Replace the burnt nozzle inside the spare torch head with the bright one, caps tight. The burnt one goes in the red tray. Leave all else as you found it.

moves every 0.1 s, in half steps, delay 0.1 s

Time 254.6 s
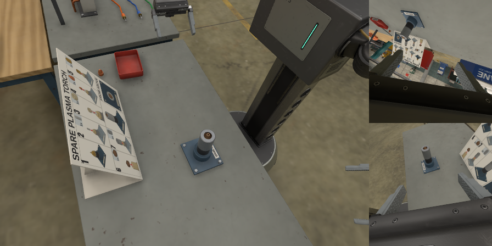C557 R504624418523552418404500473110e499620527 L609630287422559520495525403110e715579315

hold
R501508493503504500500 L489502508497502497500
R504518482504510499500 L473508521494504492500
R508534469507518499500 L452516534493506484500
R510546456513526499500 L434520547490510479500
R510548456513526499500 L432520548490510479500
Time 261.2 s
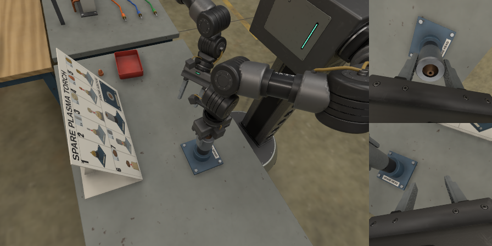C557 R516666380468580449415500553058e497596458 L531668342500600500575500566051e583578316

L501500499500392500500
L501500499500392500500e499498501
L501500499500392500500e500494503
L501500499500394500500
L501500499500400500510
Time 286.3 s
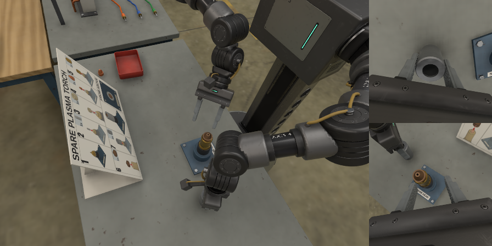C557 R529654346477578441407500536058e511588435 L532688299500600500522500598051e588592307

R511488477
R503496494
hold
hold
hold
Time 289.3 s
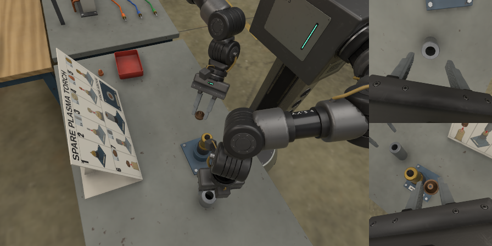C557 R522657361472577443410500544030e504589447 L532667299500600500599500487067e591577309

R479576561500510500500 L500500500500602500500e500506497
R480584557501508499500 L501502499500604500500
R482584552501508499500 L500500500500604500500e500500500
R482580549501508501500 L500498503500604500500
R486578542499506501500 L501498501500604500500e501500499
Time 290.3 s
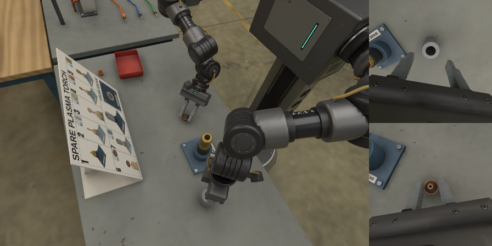C557 R516693379466578447415500553030e497616460 L533667299500600500452500413067e591577308

R500504500500500500520 L499498501500602500500
L501500501500602500500e503502497
L500498503500598500500
L501492516500568500500
L500478534500536500500
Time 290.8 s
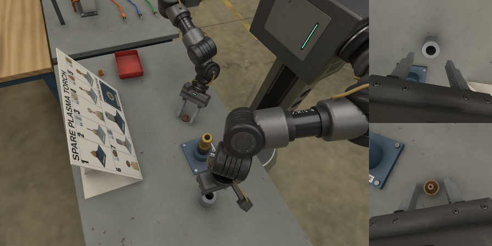C557 R516694379467578447415500553050e498617460 L532666300500600500402500479067e591575309

L500464557500528500500
L499456572500530500500
L499460578500532500500
L499468581500534500497
L497476582501536499500
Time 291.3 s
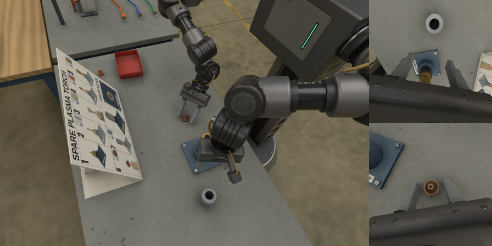C557 R516693379467578447415500553050e498617460 L532657317499600500400499505067e591568312

L497484582501536499500
L499494578500534500497
L499502575500532500500
L499504558501524499500
L499502541501518499500
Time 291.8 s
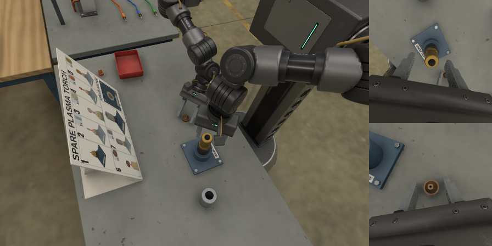C557 R516693380466578447415500553050e498617460 L531655339500600500407500538063e586563320

L500502523
hold
L501500499
hold
hold
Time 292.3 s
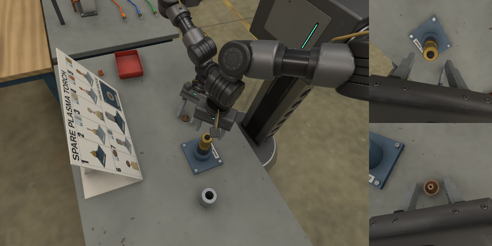C557 R516693379466578447415500553050e498617460 L531655341500600500409500541063e585563321

hold
R501480501 L500516500500500500496
R501460501500500500504 L500534500500502500492
R500438500 L500548500
R499422499500500500506e499432490 L500554500500500500490
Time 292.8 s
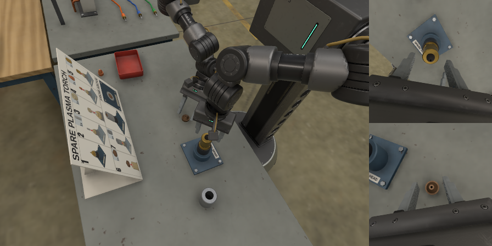C557 R516686380467577446415500553054e497611460 L531661341500600500409500542055e584567320

R499414499e499420487 L500550500
R501418499 L500536500
R503436500 L500518500
R500454500
R500476500
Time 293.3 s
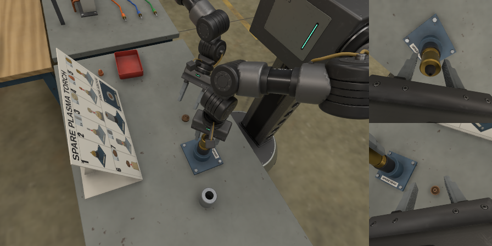C557 R516667380466577446415500553056e498594458 L531670341501600500409501542052e581572320

hold
L500500500
L500500500500500500460
L500500500500500500460
L501500501500500500460
L501500501500500500460
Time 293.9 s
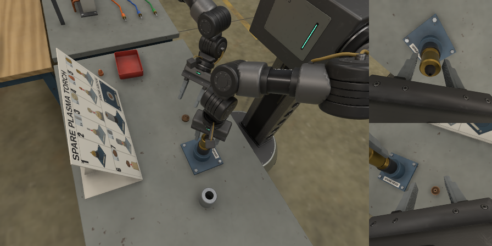C557 R516666380466577446415500553056e498593458 L531670341501600500409500542041e582572320

L500500500500500500462
hold
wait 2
L500500500500454500500
L500500500500410500500
L500500500499392501500
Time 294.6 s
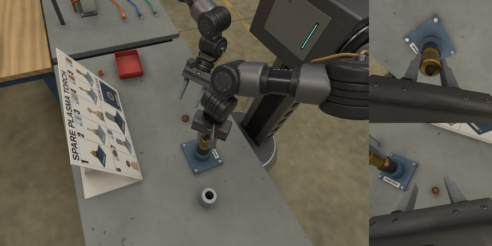C557 R516666380466577446415500553056e498593458 L531670341500600500402500521038e582574318

L500500500499392501500
L499500501500390500500
L499500501500390500500
L499500501500392500500e501508496
L499500501500392500500e501498499
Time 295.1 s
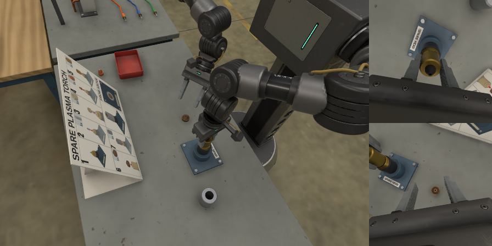C557 R516666380466577446415500553056e498593458 L531670341500600500424500435038e582579316

L499500501500392500500
L497500500500392500500e500500500
L499500499500392500500
L499500499500390500500e501494501
L499500499500392500500
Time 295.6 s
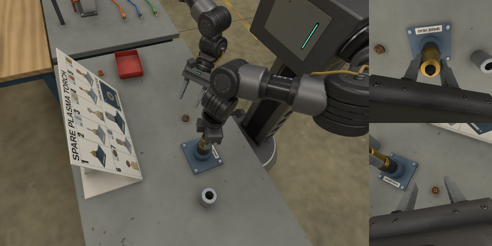C557 R516666380466577446415500553056e498593458 L531670342500600500524500403038e582579316

L499500499500392500500e499500501
L499500499500392500500e499492504
L499500499500392500500
L499500499500392500500e500494503
L499500499500394500500
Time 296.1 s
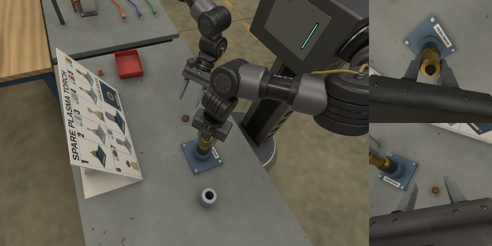C557 R516666380466577446415500553056e498593458 L531670342500600500595500469038e582579316

L500500497500392500500e499506499
L500500497500392500500e499498501
L500500497500390500500
L500500497500392500500e500494503
L501500499500392500500
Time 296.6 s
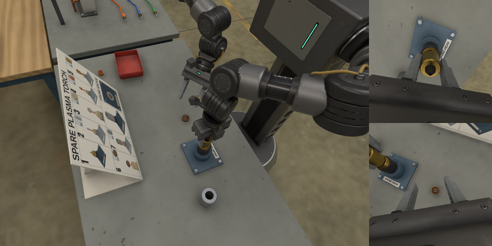C557 R516666380466577446415500553056e498593458 L531670342500600500576500565038e582579316

L501500499500392500500e499500501
L501500499500390500500e500494503
L501500499500392500500
L501500499500392500500
L501500499500398500510e500500500
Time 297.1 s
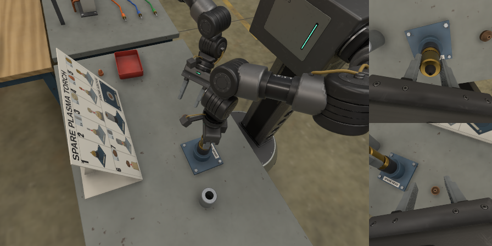C557 R516666380466577446415500553056e498593458 L531669342500600500486500599038e582581315

L500500500500436500509
L500500500500478500500
hold
L500500500500508500500
L501500501500548500500e500484506
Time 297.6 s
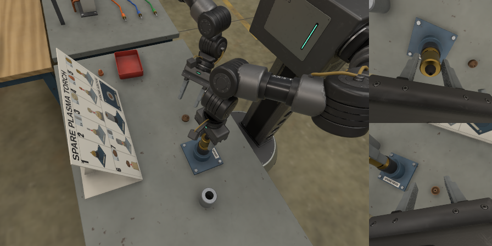C557 R516666380466577446415500553056e498593458 L531670341500600500450500586047e582580316

R500498500 L501498501500588500500
L501498501500606500500
L500500500500610500500
L500500500500612500500e499476513
L500500500500614500500
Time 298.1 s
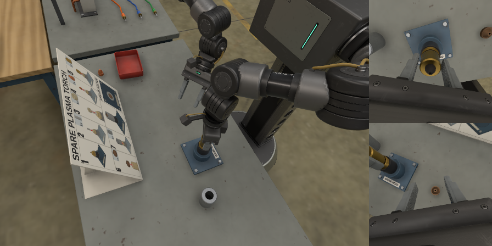C557 R516666380466577446415500553056e498593458 L531670342500600500532500595047e582574318

L500498500500612500500
L500498500500610500500e497478514
L500498500500612500500e499488507
L500500500500612500500
L500500500500612500500e500502500
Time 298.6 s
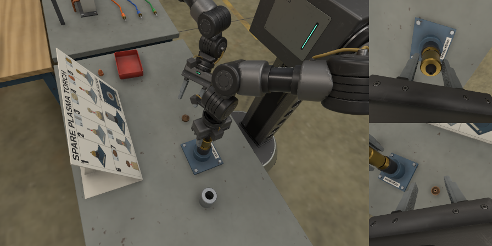C557 R516666380466577446415500553056e498593458 L531669342500600500598500520047e582570320

L500500500500612500500
L500500500500612500500e500504497
L500498500500610500500
L500500500500610500500e500500500
L500500500500610500500
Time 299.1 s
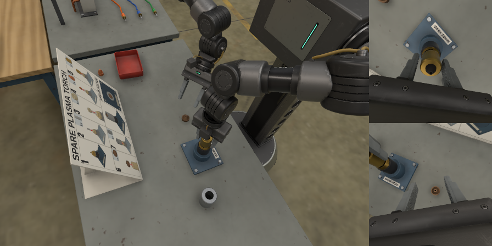C557 R516666379466577446415500553056e498593458 L531669341500600500567500426047e582570321

L500500500500612500500e501500499
L501498501500612500500e501504496
L501500501500612500500
L500500500500610500500e501498499
L500500500501612501500e503504494
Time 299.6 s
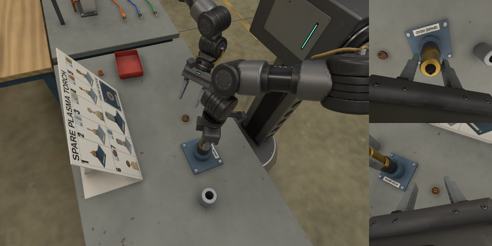C557 R516666379466577446415500553056e498593458 L531669341500600500470500405047e581570321

L500500500500612500500e503502497
L501500499500612500500e500502500
L500500500500612500500e500500500
L500500500500610500500e500502497
L500500500500612500500
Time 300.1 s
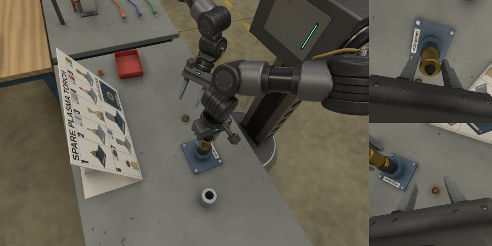C557 R516666379466577446415500553056e498593458 L531670341500600500402500478047e582570320

L500500500500612500500
L501498501500604500500
L501498501500566500500
L500500500500522500500
hold
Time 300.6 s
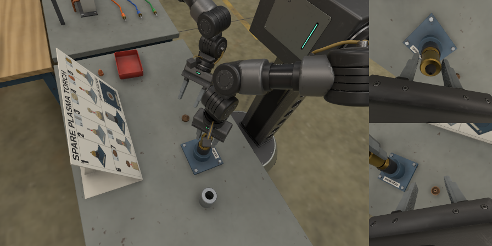C557 R516666380466577446415500553056e498593458 L531669342500600500417500556047e581567322

L500500500500500500460
L500500500500500500460
L500498500500500500460
L500498500500500500462
hold
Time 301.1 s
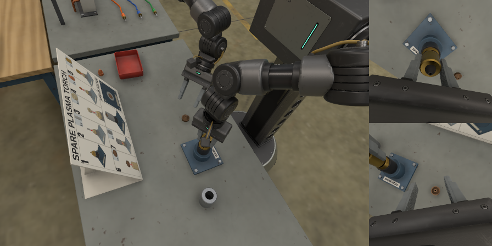C557 R516666380466577446415500553056e498593458 L531670341500600500417500556038e581567322

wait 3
L500498500500452500500
L500498500500406500500
L500498500500390500500
L500498500500390500500
L500498500500390500500
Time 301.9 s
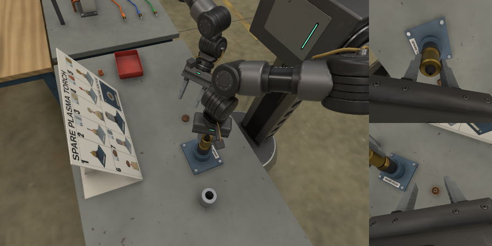C557 R516666379466577446415500553056e498593458 L531670341500600500400500505038e582571320

L500498500500390500500
L500498500500388500500
L500498500500388500500
L500498500500388500500
L500498500500388500500e500516494
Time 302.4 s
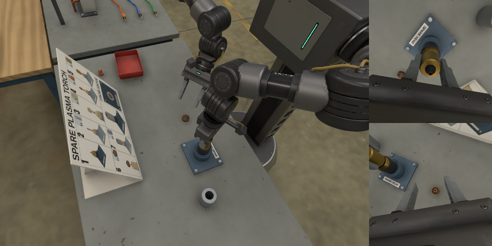C557 R516666379466577446415500553056e498593458 L531669341500600500454500411038e582578316

L499498499500388500500e500500500
L499498499500390500500
L499498499500390500500e500500500
L499498499500390500500e500494503
L499498499500390500500e500500500
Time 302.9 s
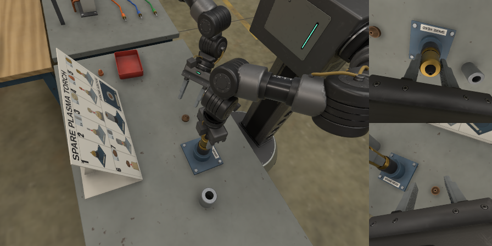C557 R516666380466577446415500553056e498593458 L531669342500600500554500416038e582579316

L499498499500388500500e501494501
L499498499500388500500
L499498499500388500500e501494501
L499498499500388500500
L499498499500388500500e499498501
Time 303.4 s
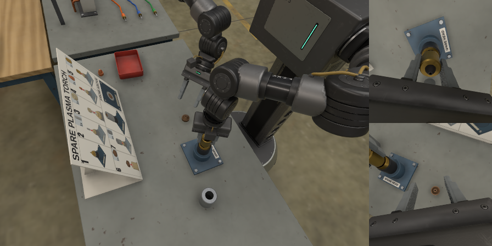C557 R516666380466577446415500553056e498593458 L531669342500600500600500504038e582579316

L500498497500388500500e500492503
L500498497500388500500
L501498499500390500500e500498500
L501498499500388500500
L501498499500388500500e499492504
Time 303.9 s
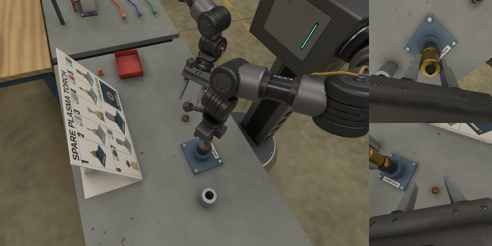C557 R516666379466577446415500553056e498593458 L531669342500600500547500588038e582579315

L501498499500390500500
L500498500500390500500e499508499
L500498500500396500510
L500498500500434500509
L500498500500476500500
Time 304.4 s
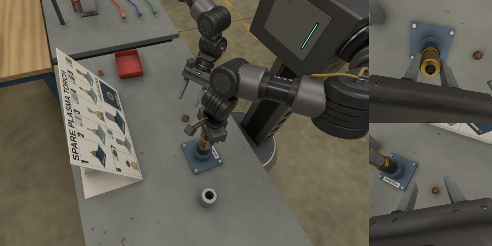C557 R516666379466577446415500553056e498593458 L531669342500600500453500588038e582581315

hold
L501500501500508500500
L503502500500548500500
L500502500500590500500e500478508
L500500500500608500500
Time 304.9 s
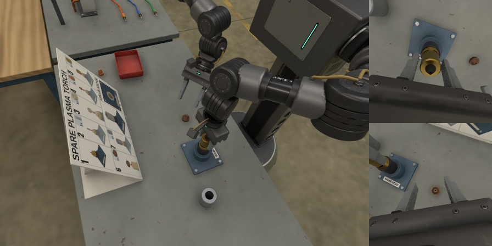C557 R516666379466577446415500553056e498593458 L531669341500600500471500596047e582579315

L501498501499610499500
L501498501499612499500
L500498500500612500500e500474511
L500500500500610500500
L500500500500610500500
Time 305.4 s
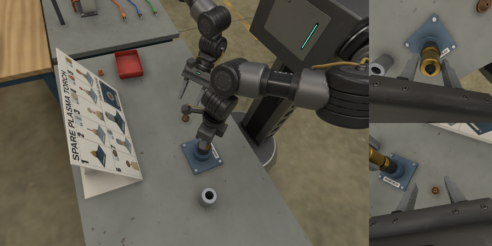C557 R516666380466577446415500553056e498593458 L531669342500600500560500580047e582575318

L500500500500610500500
L500498500500612500500e499478513
L500498500500612500500e499488507
L500500500500612500500
L500500500500610500500e501502499
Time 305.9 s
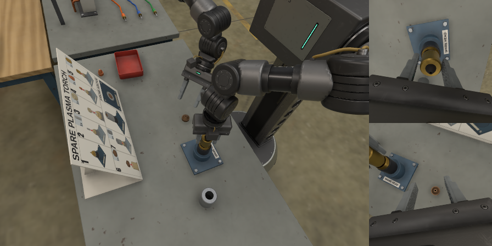C557 R516666380466577446415500553056e498593458 L531669342500600500598500479047e582570321

L500500500500612500500
L500500500500610500500e501500499
L500498500500612500500
L501500501500610500500e501504496
L501500501500612500500
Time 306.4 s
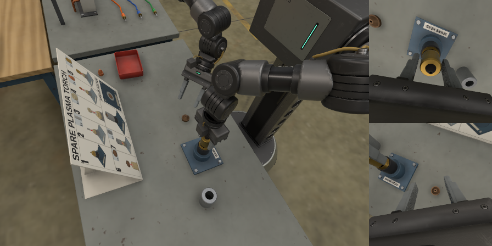C557 R516666379466577446415500553056e498593458 L531669341500600500531500405047e582570321

L500500500500612500500e501500499
L500498500500610500500
L500500500500610500500e501500499
L500500500500610500500e501504496
L500500500500610500500e501506496
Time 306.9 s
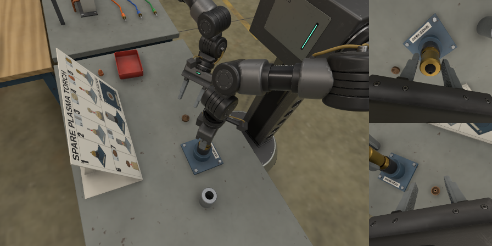C557 R516666380466577446415500553056e498593458 L531669342500600500433500425047e582570321

L500500500500610500500
L500500500500612500500e500504497
L500498500500612500500
L500500500500610500500
L500500500500602500500
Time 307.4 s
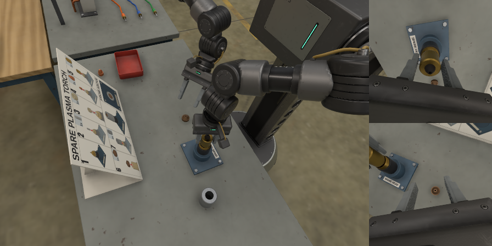C557 R516666379466577446415500553056e498593458 L531669341500600500402500520047e582568321

L501500501500564500500
L500498500500522500500
hold
L501500499500500500460
L501500501500500500460
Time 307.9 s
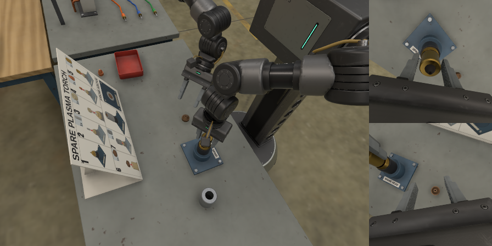C557 R516666379466577446415500553056e498593458 L531669341500600500417500556047e582567322

L500500500500500500460
L500500500500500500463
hold
hold
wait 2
L500498500500454500500
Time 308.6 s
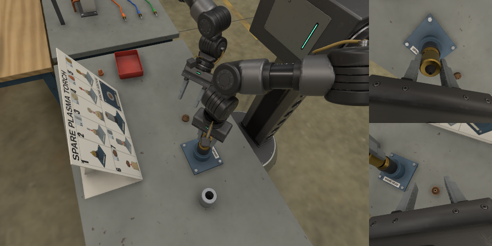C557 R516666380466577446415500553056e498593458 L531669341500600500417500556037e582567322

L500498500500406500500
L500498500500390500500
L500498500500390500500
L500498500500388500500
L500498500500388500500
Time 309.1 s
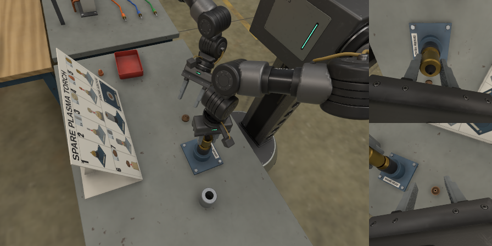C557 R516666379466577446415500553056e498593458 L531669341500600500407500464037e582573319

L500498500500390500500
L500498500500390500500
L499498501500388500500
L499498501501390501500e501516493
L499498499501388501500e501500499
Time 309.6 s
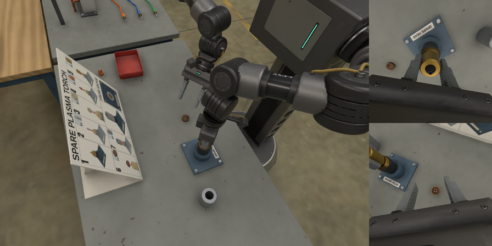C557 R516666379466577446415500553056e498593458 L531669342500600500483500401037e582579316

L499498499500388500500
L499498499500388500500e499498501
L499498499500386500500e500494503
L499498499500390500500e499500501
L499498499500390500500e500494503
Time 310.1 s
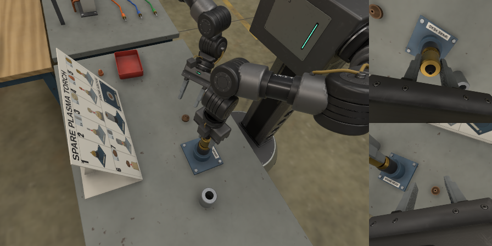C557 R516666380466577446415500553056e498593458 L531669342500600500577500436037e582579316

L499498499500388500500
L499498499500390500500e500494503
L499498499500388500500
L499498499500388500500e500498500
L500498497500388500500e499498501
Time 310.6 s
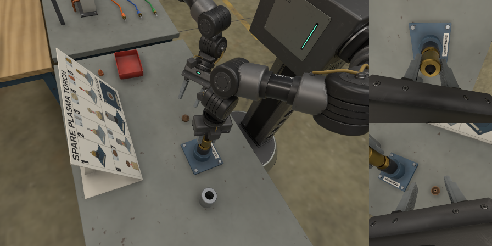C557 R516666380466577446415500553056e498593458 L531669342500600500594500535037e582579316

L500498497500390500500e500498500
L501498499500390500500e500494503
L501498499500390500500
L501498499500390500500e499500501
L501498499500388500500e499498501
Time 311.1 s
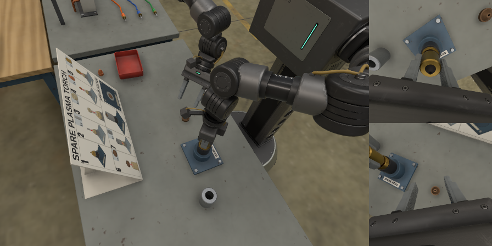C557 R515666379466577446415500553056e498593458 L531669342500600500518500598037e582579316

L500498500500388500500
L500498500500396500510
L500498500500434500500e500508497
hold
hold
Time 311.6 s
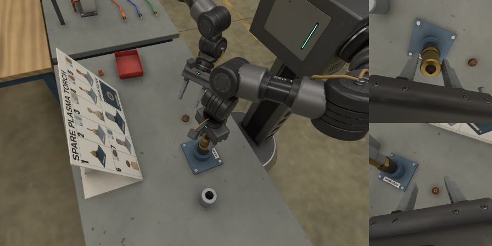C557 R516666379466577446415500553056e498593458 L531669341500600500449500586047e582581315

L501502501500508500500
L500502500500544500500
L500500500500584500500
L500498500500602500500e500478508
L501498501500608500500
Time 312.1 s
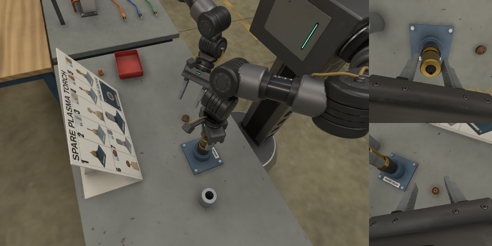C557 R516666379466577446415500553056e498593458 L531669341500600500499500600047e582578316

L501500501500606500500
L500500500500606500500e499476513
L501500499500606500500
L500498500500606500500
L500498500500606500500
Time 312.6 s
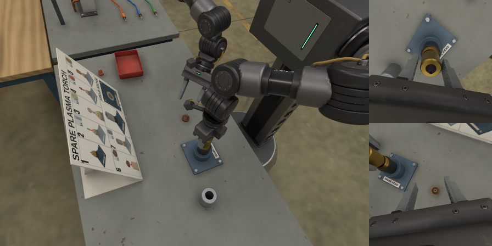C557 R516666379466577446415500553056e498593458 L531669342500600500584500555047e582573319

L500498500500606500500e497478514
L500500500500606500500
L500500500500598500500e500496503
L500500500499562501500
hold
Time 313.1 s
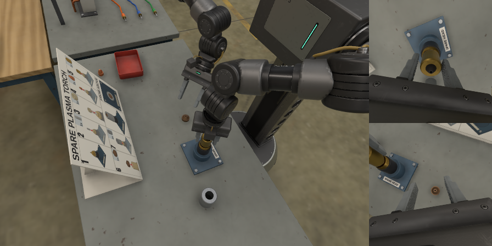C557 R516666380466577446415500553056e498593458 L531669342500600500596500473047e582570321

L501500499500504500500
L501500501500500500460
L500500500500500500460
L500498500500500500460
L500500500500500500463
